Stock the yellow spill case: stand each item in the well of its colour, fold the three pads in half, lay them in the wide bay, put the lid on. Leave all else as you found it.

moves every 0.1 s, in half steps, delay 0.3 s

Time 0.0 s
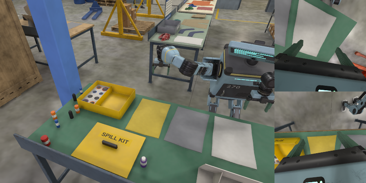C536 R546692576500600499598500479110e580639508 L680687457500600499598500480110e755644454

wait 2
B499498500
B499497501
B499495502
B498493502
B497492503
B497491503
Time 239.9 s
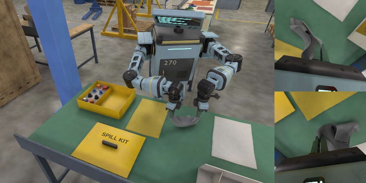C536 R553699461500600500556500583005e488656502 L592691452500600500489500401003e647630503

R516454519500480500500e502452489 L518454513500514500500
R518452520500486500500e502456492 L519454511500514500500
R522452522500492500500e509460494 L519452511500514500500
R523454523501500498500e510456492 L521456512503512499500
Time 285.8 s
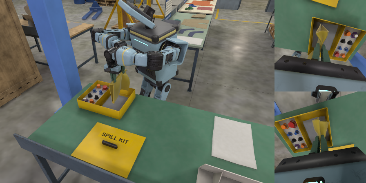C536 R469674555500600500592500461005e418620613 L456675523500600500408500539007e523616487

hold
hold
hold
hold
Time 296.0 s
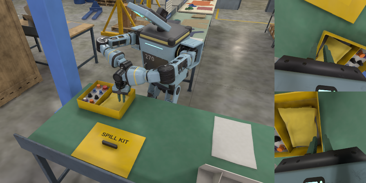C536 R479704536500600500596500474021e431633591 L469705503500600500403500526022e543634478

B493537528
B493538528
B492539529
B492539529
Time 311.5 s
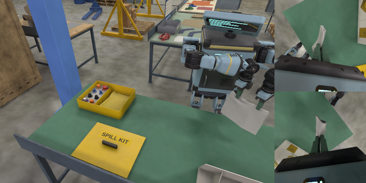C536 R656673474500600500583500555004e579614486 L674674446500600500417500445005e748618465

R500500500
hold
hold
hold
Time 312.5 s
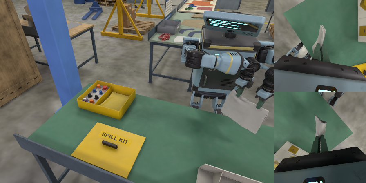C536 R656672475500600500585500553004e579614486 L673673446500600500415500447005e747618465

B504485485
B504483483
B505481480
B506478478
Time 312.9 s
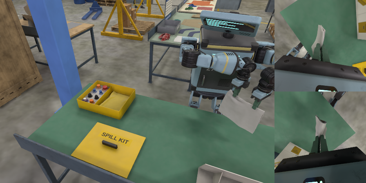C536 R650672475500600500586500550004e573614488 L666673445500600500414500450005e741618462

B506476475
B507474473
B508472471
B508470469
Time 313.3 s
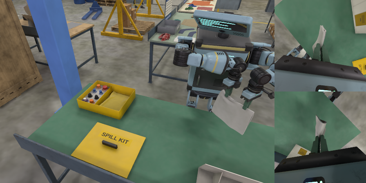C536 R637672475500600500589500545004e561614493 L651673445500600500411500455005e726618457

B508468467
B508466466
B509465465
B509464463
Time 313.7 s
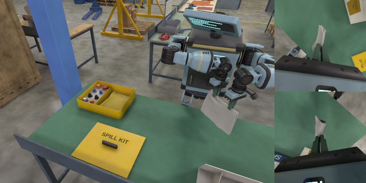C536 R617672476500600500593500537004e543614501 L629673445500600500407500463005e705618451

B509463462
B509462461
B510461460
B510460459
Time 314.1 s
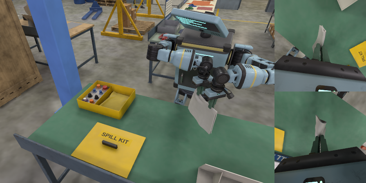C536 R593672480500600500596500527004e522614513 L601673448500600500404500473005e677618446

B510460459
B510460459
B510459459
B510460459
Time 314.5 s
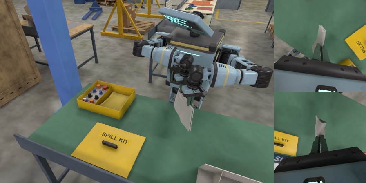C536 R567672488500600500599500515004e500614529 L571673455500600500401500485005e646618443

B510460459
B510460459
B510461460
B509462461
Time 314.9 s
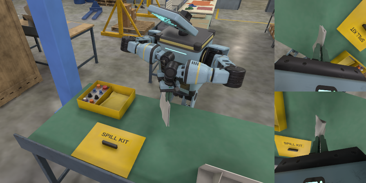C536 R541672500500600500600500503004e480614548 L541673466500600500400500497005e614618445

B509464463
B509465464
B509466465
B508467466
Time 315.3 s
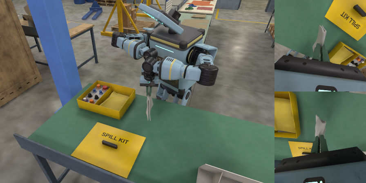C536 R519672512500600500600500492004e463614569 L516673479500600500400500508005e583618451

B508468468
B508470470
B507473472
B506475474
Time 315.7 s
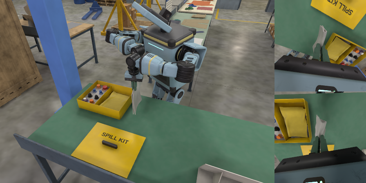C536 R497672528500600500598500480004e450614589 L490673496500600500402500520005e557618459

B506477476
B506479478
B505481480
B505483483
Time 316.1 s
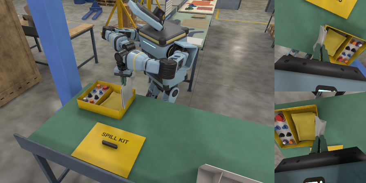C536 R483672542500600500596500471004e441614607 L473673510500600500404500529005e536618467

B504486486
B503489489
B502492491
B502494494
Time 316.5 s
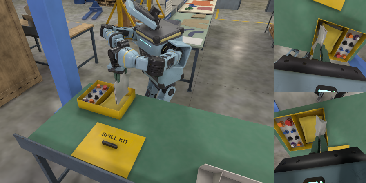C536 R474672552500600500594500466004e435614619 L462673521500600500406500534005e522618474

B501497497
hold
hold
hold
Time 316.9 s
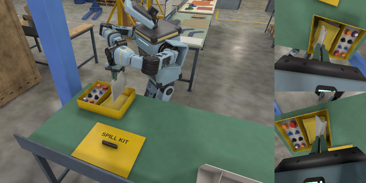C536 R470672557500600500593500463004e433614625 L457673526500600500407500537005e516618478

hold
hold
hold
hold
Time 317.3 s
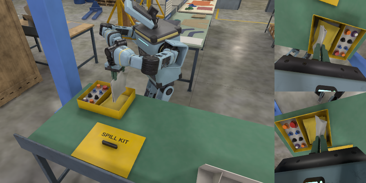C536 R470672557500600500593500463004e433614625 L457673526500600500407500537005e516618478

hold
hold
hold
hold
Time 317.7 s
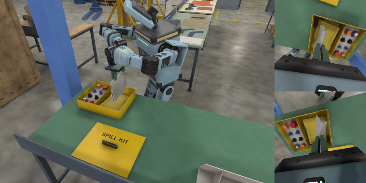C536 R470672557500600500593500463004e433614625 L457673526500600500407500537005e516618478

hold
hold
hold
hold
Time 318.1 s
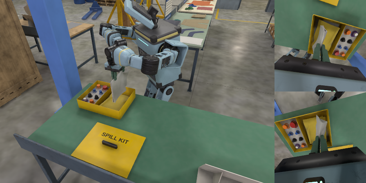C536 R470672557500600500593500463004e433614625 L456673526500600500407500537005e516618478

hold
hold
hold
hold
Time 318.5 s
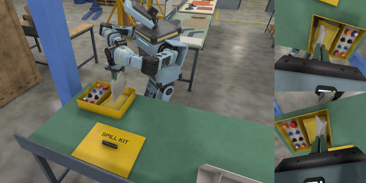C536 R470672557500600500593500463004e433614625 L457673526500600500407500537005e516618478

hold
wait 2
R501506498 L501506498
R501514494 L501514494
R502524492 L503524490
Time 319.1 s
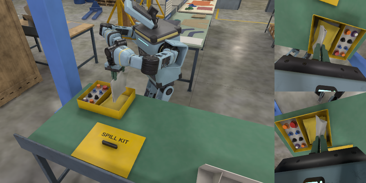C536 R470672557500600500593500463004e433614625 L457673526500600500407500537005e516618478

R505530489 L505530489
R507536485 L506536487
R509540485 L509540485
R514540485 L515540483
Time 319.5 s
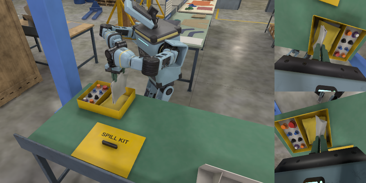C536 R470675556500600500593500463004e433615624 L457675525500600500407500537005e516619477

R518536485 L518534485
R524530487 L523532486
R526528488 L526530488
R529526487 L529526487
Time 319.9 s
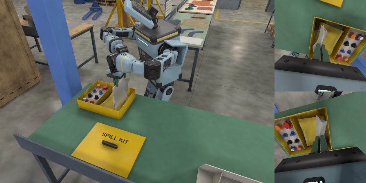C536 R472684552500600500593500463004e434620620 L459685522500600500407500537005e519624475

R528526489 L529526487
R525528489e512508479 L523528488
R518530494 L517530492
R500530500 L500530500
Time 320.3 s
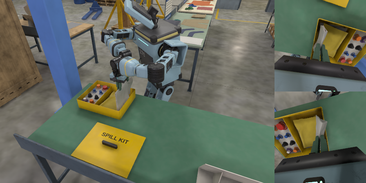C536 R477689550500600500593500463004e437624615 L464690519500600500407500537005e524627472

R480530509 L481530507
R473530514 L471530513e470506515
R473530514 L471528513
R474528512 L472526511
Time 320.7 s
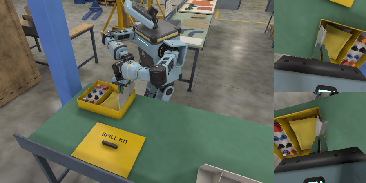C536 R480697549500600500593500463004e439626612 L467697518500600501407500537005e526630470

R474528512 L475530511
R472528511 L474528512
R471528513 L471526513
R470528515 L469528512
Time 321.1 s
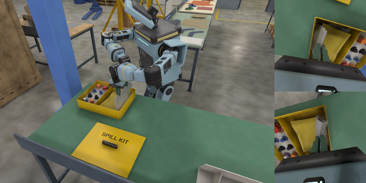C536 R474703551500600500593500463004e436630616 L461704521500600500407500537005e520632474

R470528515 L468530514
R468528514 L468528514
R468530514 L468528514
R467530515 L468528514
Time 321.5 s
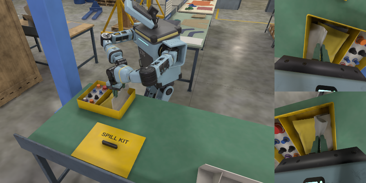C536 R468709554500600500593500463004e433633620 L455710523500600500407500537005e514636477

R468528514 L468528514
R467528515 L468528514
R467530515e491508515 L468528514
R467528515 L468530514
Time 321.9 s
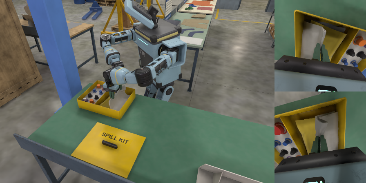C536 R461715557500600500593500463004e431637624 L448716526501600500407500537005e507640482

R468528514 L467528513
R468528514 L466526514
R470528515 L469528516
R473526514 L471526513
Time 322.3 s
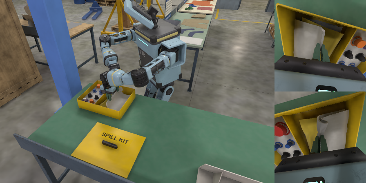C536 R454722560500600500593500463004e429639628 L441723529501600500407500537005e501644487

R475524511 L475522511
R476522509 L479522508
R478520510 L479520508
R482518510 L480518509
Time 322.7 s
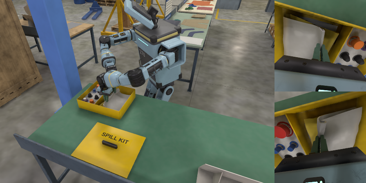C536 R447728563500600500593500463004e428643631 L434728532501600500407500537005e496648494

R483514508 L483514508
R484508507 L485508505
R488506504 L488506504
L493502503
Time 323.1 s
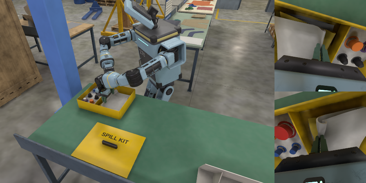C536 R443731564500600500593500463004e427645634 L430732534501600500407500537005e493651499

R499502502
hold
hold
R500500500500500500518 L500502500500500500517
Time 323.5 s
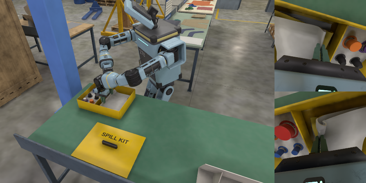C536 R441733565500600500593500463004e427646635 L428733535500600500407500537005e491653501

hold
hold
hold
R500498500 L499500502
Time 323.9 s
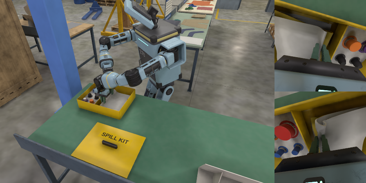C536 R440733565500600500593500463019e427646635 L428734535500600500407500537018e491653501

R493498503 L491498504
R484498507 L484496507
R479492508 L481492507
R480484509 L481486507
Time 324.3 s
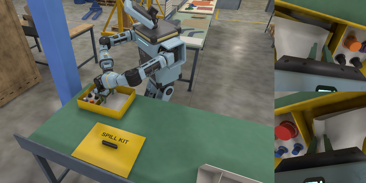C536 R440733565500600500593500463022e427646635 L427734535500600500407500537022e491653501

R487472506 L485472505
R493460503e497470505 L493460503
R498450499 L500450500
R505446496 L507446497
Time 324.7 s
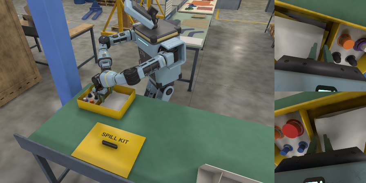C536 R436730567500600500593500463022e426645637 L423731536500600500407500537022e489652505

R519446493 L519446493
R529442487 L527442486e519458460
R536440482 L536440482
R539444482 L538444483
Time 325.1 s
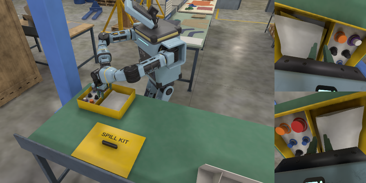C536 R437720567500600500593500463022e425638639 L424720536500600500407500537022e489647503

R533450485e508466484 L532450486
R528460489 L526460488
R519472493 L520472491
R512482496 L513482494
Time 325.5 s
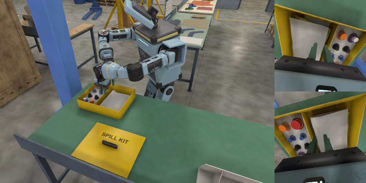C536 R445707564500600500593500463022e426632636 L432708533500600500407500537022e494638494

R505490496 L507490497
hold
hold
hold
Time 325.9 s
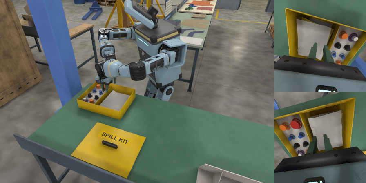C536 R448701562500600500593500463022e427628634 L435702531500600500407500537022e498634490

R496496507500498500500 L500500493500496500500
R490494513500496500500 L501500482500492500503
R484488518500494500500 L505498468500486500500
R479484527500492500504 L507498457500480500500
R472480535500490500500 L510498445500474500503
